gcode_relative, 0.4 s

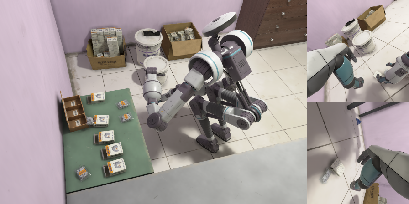R 584 136 186, 64 -13 -76, 20 98 -1, 84, tips 21 6 153, 30 110 155, 6 110 155. L 625 222 432, 0 0 -100, -78 62 0, 44, tips 19 -14 150, 21 -102 151, 8 -54 93. Base. Camera -554 1412 2036, 47 -48 -74, -69 -72 3

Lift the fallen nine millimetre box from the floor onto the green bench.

T1 G91 G1 X20.4 Y25.6 Z-55.1 A0.2 B0.6 C0.0 S83.7
T2 G91 G1 X0.0 Y0.0 Z0.0 A0.0 B0.0 C0.0 S44.0
